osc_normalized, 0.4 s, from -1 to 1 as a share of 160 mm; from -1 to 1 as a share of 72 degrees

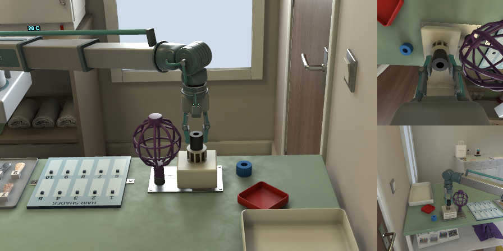R 825 -551 141, 0 0 -100, -100 -9 0, 34. Camera 861 -1924 899, -4 88 -47, 100 2 -3

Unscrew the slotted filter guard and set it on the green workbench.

[0.005, -0.002, 0.001, 0.000, 0.000, 0.381, 0.08]
